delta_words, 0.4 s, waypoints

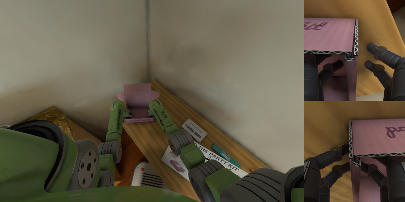R 13 835 459, -6 97 24, -100 -4 -7, 11, tips 19 -13 144, 18 14 143, -18 13 145, -18 -11 144. L -231 836 444, 2 97 24, -100 3 -5, 40, tips 18 28 147, 18 -28 146, -18 -28 146, -18 28 147. Base. Camera 862, 0 81 59, 100 0 0

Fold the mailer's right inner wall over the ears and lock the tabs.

R down 1 tipaway 0 close 1t500502499i500500500m500494498r500505499 L up 3 tipleft 2 open 1t500500500i500499500m500500500r500501500 B500500500
